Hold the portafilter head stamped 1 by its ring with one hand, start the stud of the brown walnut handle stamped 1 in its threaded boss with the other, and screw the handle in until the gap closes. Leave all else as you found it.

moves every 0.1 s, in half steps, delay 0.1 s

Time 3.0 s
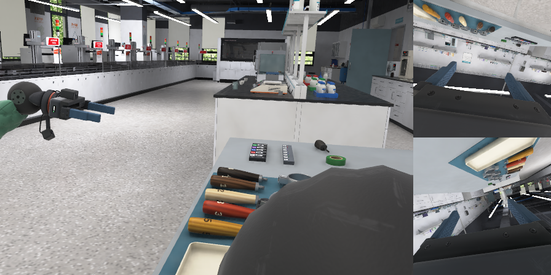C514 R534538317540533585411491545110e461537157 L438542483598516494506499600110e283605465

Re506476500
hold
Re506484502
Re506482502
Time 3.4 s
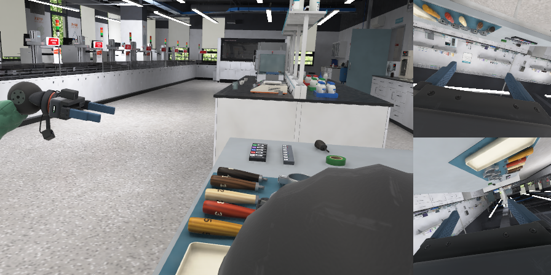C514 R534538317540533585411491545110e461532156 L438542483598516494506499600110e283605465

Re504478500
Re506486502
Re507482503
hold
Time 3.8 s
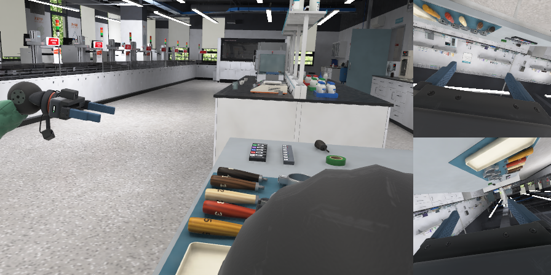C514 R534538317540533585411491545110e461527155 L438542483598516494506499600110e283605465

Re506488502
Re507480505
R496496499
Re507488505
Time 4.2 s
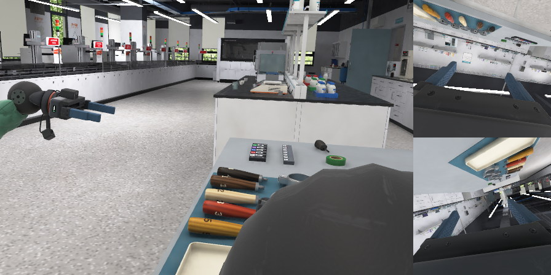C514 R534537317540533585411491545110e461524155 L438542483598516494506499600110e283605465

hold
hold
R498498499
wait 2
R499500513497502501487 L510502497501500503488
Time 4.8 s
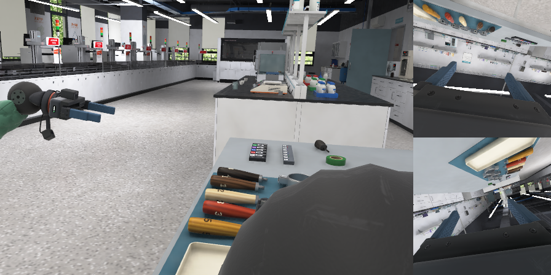C514 R534538317540533585411491545110e461523155 L438542483598516494506499600110e283605465

R502504529496506505473 L526508495502502507477
R508512557492510510500 L551518490502504511500
R512520580489514513462 L574526486502504518465
R515524600485516516500e598528600 L593532482502504522500
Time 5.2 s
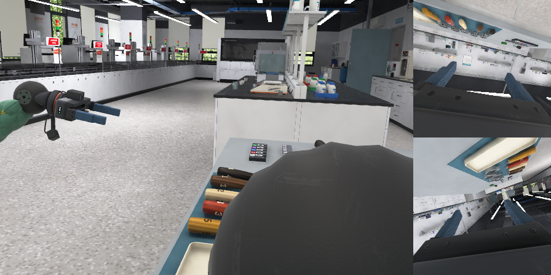C514 R535539325542538582414489550076e471526164 L445544481597522493507499600110e289600472

R514526606485520518486e601526615 L599534483503506525460
R514524608483520517500e600524629 L600534479503506525460
R512524608483520517487e593522635 L600534479503506525463e619480536
R513522606483520517500e587514641 L601534477503506525500e628492524
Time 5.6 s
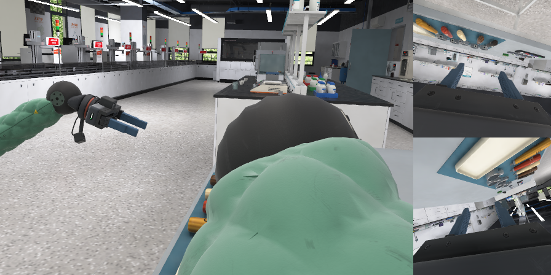C514 R539546347547552571423485562046e490531188 L466552478592538490511499599070e309592482

R513524606483520517487e578510646 L601534477503506525500e633496515
R513526606482520519500e571508650 L601534477503506525500e635496507
R513524604485520518487e560504650 L599532478503506525500e636494499
R511524603485520518500e551500651 L599532476503506525500e634494492
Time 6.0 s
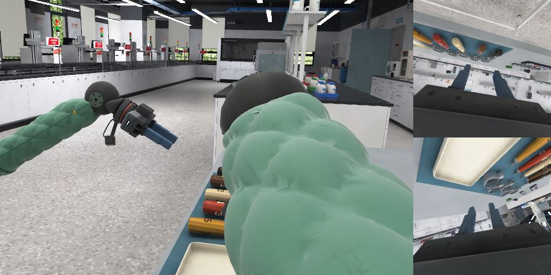C514 R542551369548567557434484574020e504532217 L487561474583554487516499599052e334591485

R511524603483520517500e541498653 L597530478504506523500e634490486
R511522605483520517500e533496657 L594528479504506523500e629488482
R511522603483520517500e523496655 L585526481503504520500
R511522603485520518500e515496656 L562518483503502514500
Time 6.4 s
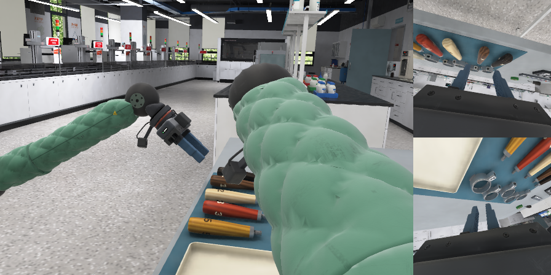C514 R546558394545580540449487585017e511530247 L509569471571569485520500598052e358588482

R511522605485520518500 L539508487503502510500
R510524602485518518500 L516500493
R510520602485518518500
R511522605483520517500
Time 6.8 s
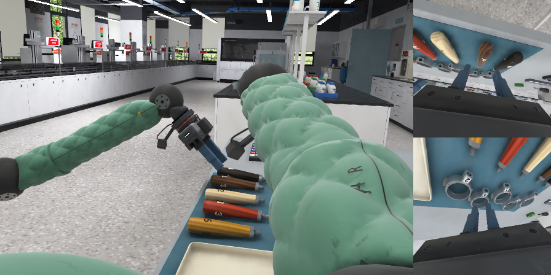C514 R548563413539588526461490591017e511528277 L515570469568572485521500598052e364587481

R511522603483520515500
R511522599485518516500
R510518583488516515500 L500496496
R508512561492512510500
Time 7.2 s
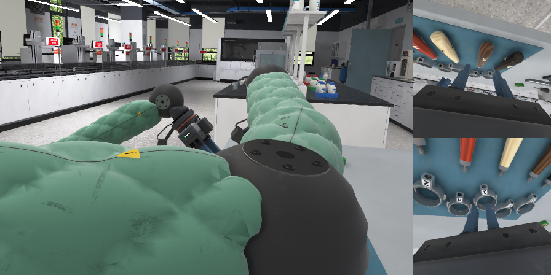C514 R551568436529595509475498597017e504526308 L515570469568572485521500598052e364587481

R504504538494508504500
R503498514
hold
R500498496502500501500
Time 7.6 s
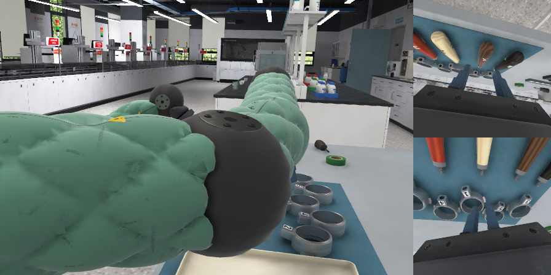C514 R551569442528596505479501598017e501525316 L514570469568572486521500598052e365587481

hold
hold
R498496499
L499496497
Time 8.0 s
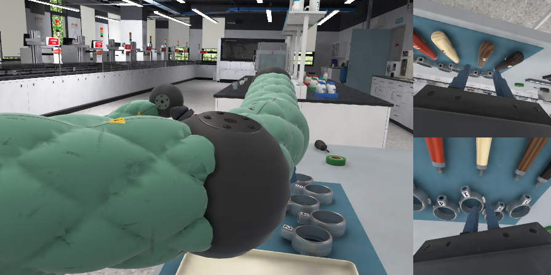C514 R551570442527596506479500598017e501525316 L514570469568572486521500598052e364587481

R500494496 L498494495
R498492493 L498492495
R498492495
hold
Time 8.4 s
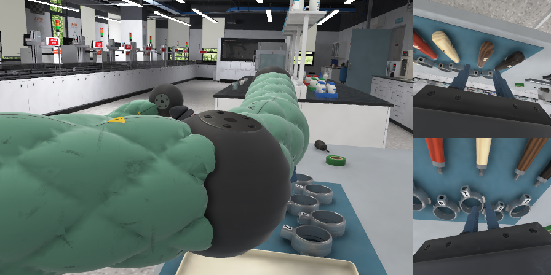C514 R551569442527596506479500598017e501525316 L514570469568572485521500598052e365587481

hold
R507506498 L512504496
R517516500 L527512491
R525534503500498500500 L544526487
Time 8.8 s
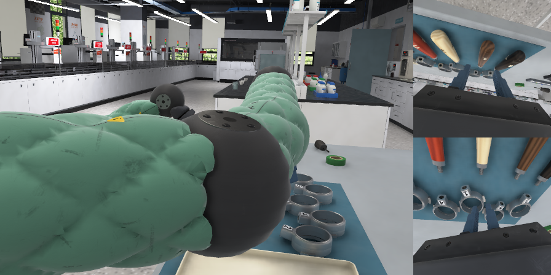C514 R553571442527596506479500598017e501526317 L517571468568572485521500598052e367587480

R527544502 L550538487
R519546501 L539544489
R507536498 L517540494
R497526497 L503530497
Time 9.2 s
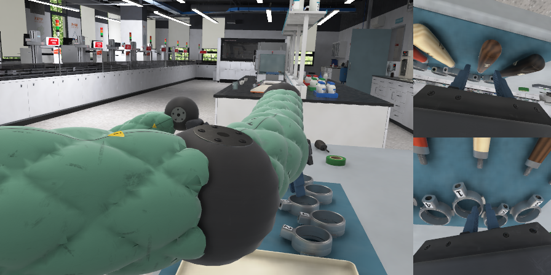C514 R557581443527596506478500598017e499530319 L525581467568572485521500598052e371590476

R497514497 L499520497500500500500
R499506497 L499508497
hold
hold
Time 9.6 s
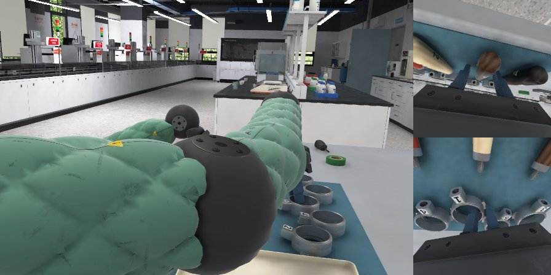C514 R557583443527596506478500598017e499531319 L525583467568572485521500598052e371591476

hold
L499496497
hold
hold
R497496497
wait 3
R497496497500500500483 L499496497500500500460
L499496497500500500460
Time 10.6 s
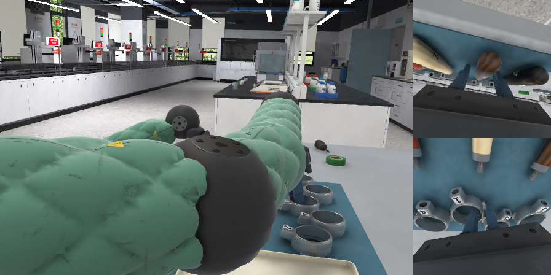C514 R557583443527596506478500598017e499531319 L525583467568572485521500598052e371591476

L499496497500500500460
L499496497500500500460
L499496497500500500472
hold
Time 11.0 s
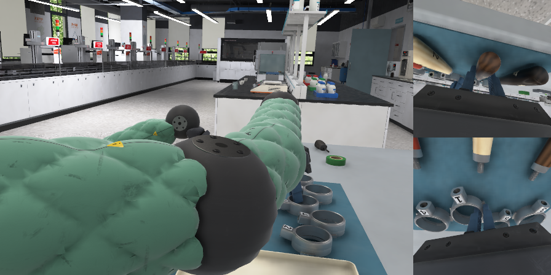C514 R557583443527596506478500598007e499531319 L525583467568572485521500598028e371591476

R499492497 L499490497
R499484497 L499480497
R499464497 L499460497
R497442497 L498438495
R497428486500504506500 L499422485508506501500e535470503
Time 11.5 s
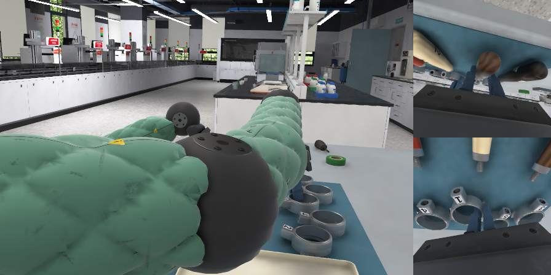C514 R557579443527596506478500598007e499528319 L525579467568572485521500598028e372588477

R493428467502514518500 L500418468522514504500e545460505
R492442448505522530500 L501424447536524507500
R491464430507530537500 L502434434546532509500
R490480421507534543500 L504442429550536509500
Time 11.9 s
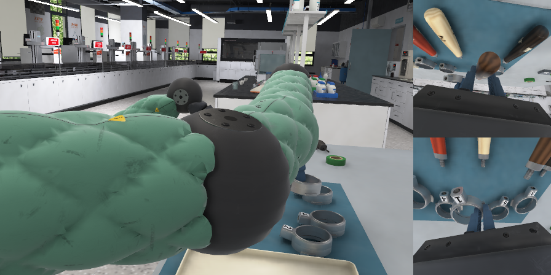C514 R556566436514599506489495599007e502526312 L525564459564576490533484593028e381578479

R487484422508534546500 L503446426550536509500
R486484426508532546500 L502446428550534511500
R487482424508534546500 L500442427551536511500
R486482426506534545500 L502444430552536510500
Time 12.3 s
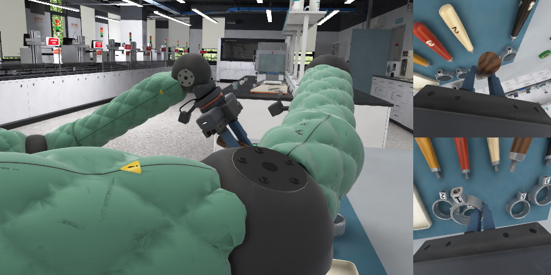C514 R554564421485598512515490598007e506532300 L526553445557582504556457571028e391564480

R489482425507534548500 L502442428552536510500e562442483
R489482429508532546500 L505444427550534511500
R492482432507530542500 L507444428550534511500
R493484446506526534500 L504442429550536509500
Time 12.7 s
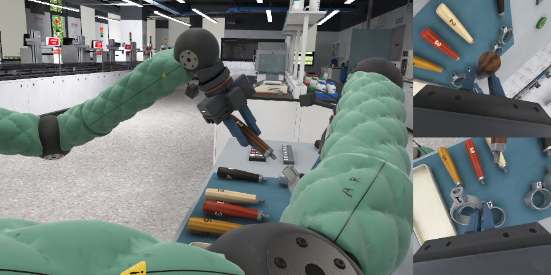C514 R551561407460588524541494591007e508541286 L527542431554581520573442535028e402551478

R494486461503518525500 L504440429550536509500
R493490478501510515500 L504442429550536509500
R497494490 L505442427550536511500
L507446428550534511500e549418472
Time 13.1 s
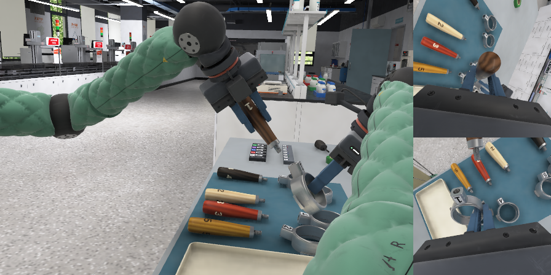C514 R551559400450581531552499586007e509544280 L529531416556575535581442493028e412535474

L510454429548532510500e542408474
L514476443536526506500e533428476
R497494497 L514504465518514503500e522474481
R496498499 L510526485e514518486
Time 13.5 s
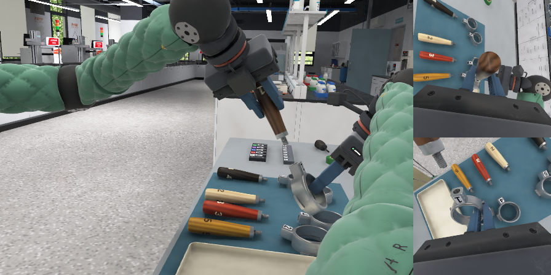C514 R551559400450581531552499586007e509544280 L531525403560567544580453461028e419520470

L508518495
L503508497
R496496499 L498502499
hold
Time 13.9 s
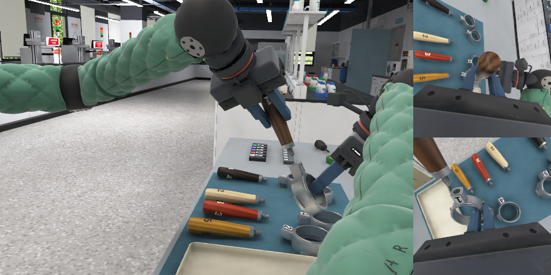C514 R551559400450581531552499586007e509544280 L533529402560567544580454461028e419522469

L496496499
hold
hold
hold
R497496501 L496498500
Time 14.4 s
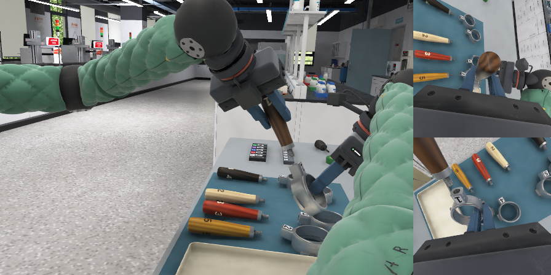C514 R551559400450581531552499586007e509544280 L533529402560567544580454461028e419522469

R497496501
R497496501
L497496501
hold
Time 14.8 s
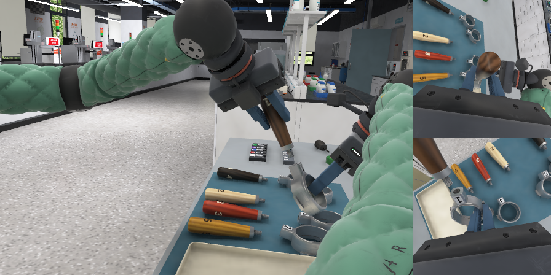C514 R551559400450581531552499586007e509544281 L533529403560567544580454461028e419522470

hold
L499502502498502499500
L503506503494502498500
L503506503
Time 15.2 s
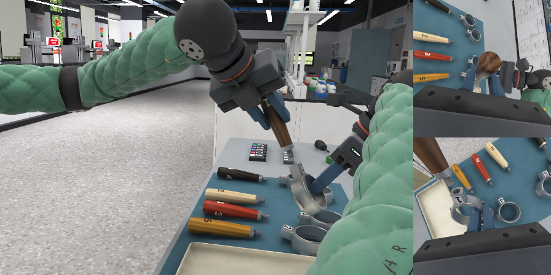C514 R551559400450581531552499586007e509544281 L534530403561567542579453461028e418523470

L502504501498502499500
L501504498
L501506496
L501504496
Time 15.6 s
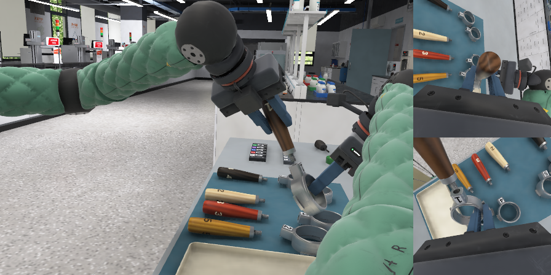C514 R551559400450581531552499586007e509544281 L534532403561567541579452461028e418524470

L501504496
L500504496
L499502497
L499500497505510498500
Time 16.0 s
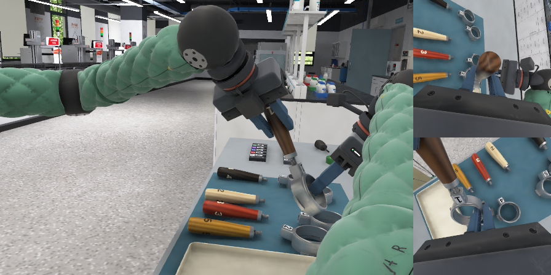C514 R551559400450581531551499586007e509544281 L535533403562567541578452460028e419525470

L499498497509522493500
L498498499515536489500
L500496500520546488500
L500496500525552486500
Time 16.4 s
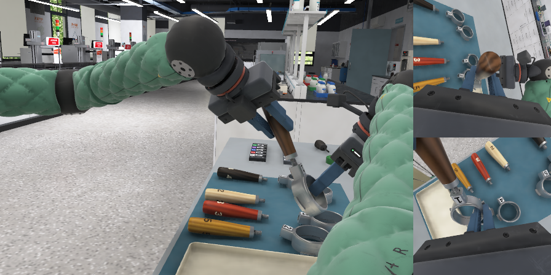C514 R551559400450581531552499586007e509544280 L535533402574559532564452440028e412525476

L499496497527556485500
L499498497527558485500
L499496497527556485500
L498496499525554484500
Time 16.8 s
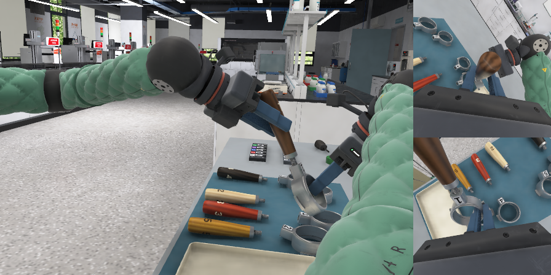C514 R551559400450581531552499586007e509544280 L536532402590544506524462411028e399526485

L496494499523548485500
L496494499519536490500
L496494499513524494500
L496490499508514497500
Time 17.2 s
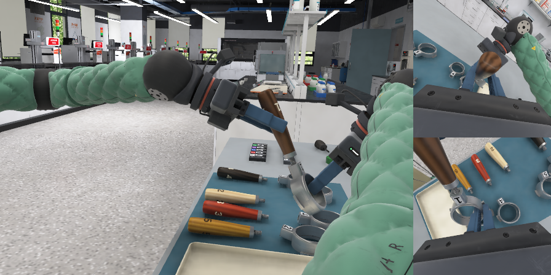C514 R551559400450581531552499586007e509544281 L535532402592538489501470404028e391525490

L496486500
hold
hold
R500500494500500500500
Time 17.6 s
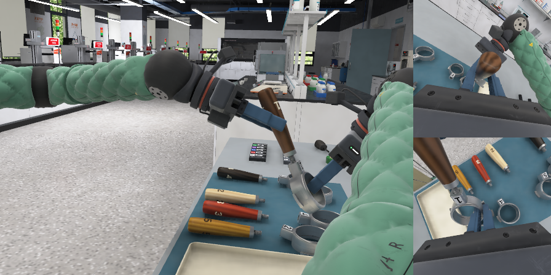C514 R550559400450580531551499586007e509544281 L535532402592538487498472404028e390524491

L496490500
hold
L498494499
L499500497503498499525
R501500496
hold
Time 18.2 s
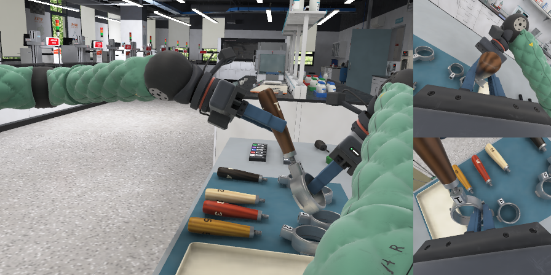C514 R551559400450581531551499586007e509544280 L535532402592538488498472404049e390524491

L500496500500498500500
L499496497499498502500
L496496499495492513500
L494496498490484526500
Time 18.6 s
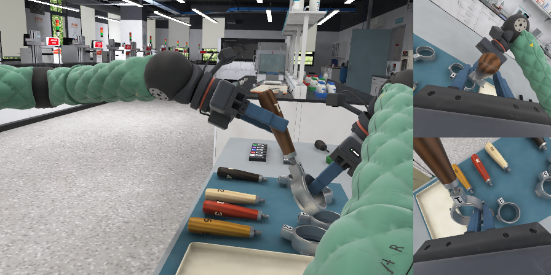C514 R551559400450581531551499586007e509544281 L535532403590543490504470405053e391523490

L493494497481474538500
L491494495474466546500
L491490496460454553500
L491490496450446556500
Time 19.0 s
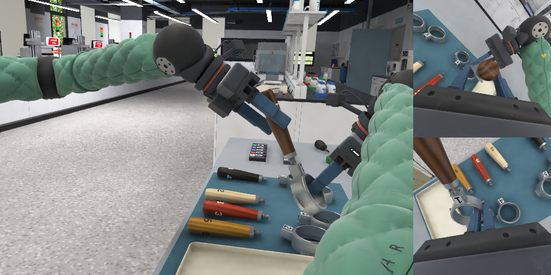C514 R551559400450581531551499586007e509544281 L534531402576565498534459415053e399516485

L494492498441440557500
L497494497437438553500
L499496497432434547500
L498496499431432540500e530528477
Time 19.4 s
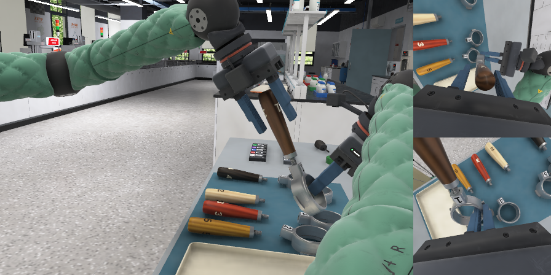C514 R551559400450581531551499586007e509544281 L533531402548587491580452463053e408515479

L497498501435430530500
L497496501436424527500
L496498499443412525500
L498496499449404527500
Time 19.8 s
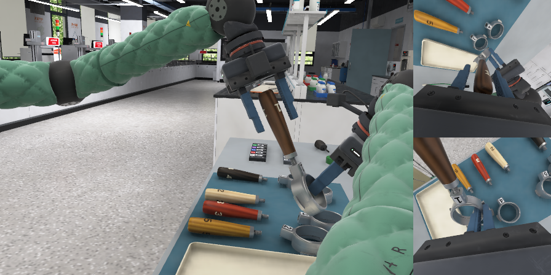C514 R551559400450581531552499586007e509544280 L533531403540588475590468530053e409521479

L498498495452398529500
L499496497454398529500
L499496497454396531500
L498496499452396531500
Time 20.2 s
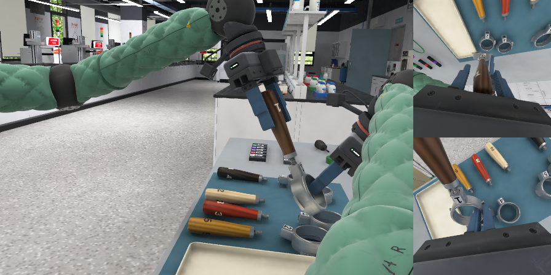C514 R551559400450581531551499586007e509544281 L533531402540588474547505588053e409523478

L499498497454398529500
L499498497454398529500
L497496497454396531500
L496496499454398531500
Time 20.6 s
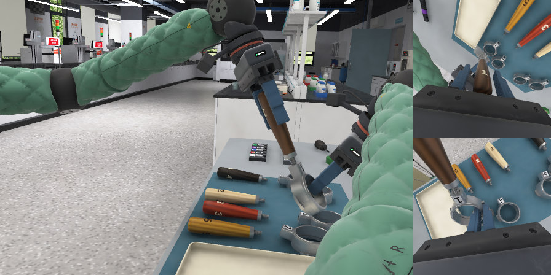C514 R551559400450581531551499586007e509544281 L533531402540588474465541584053e410525478

L498496499454398529500
L498496499452394531500
L499496497454396529500e510510491
L499496497454398529500
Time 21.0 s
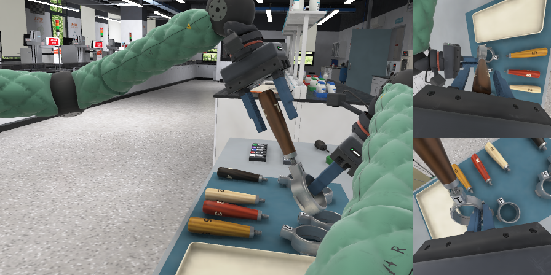C514 R551559400450581531551499586007e509544281 L533531402540588475414546521053e410527477

L499496497452396531500
L496498499452400531500
L498498499454402529500
L498498499462414526500
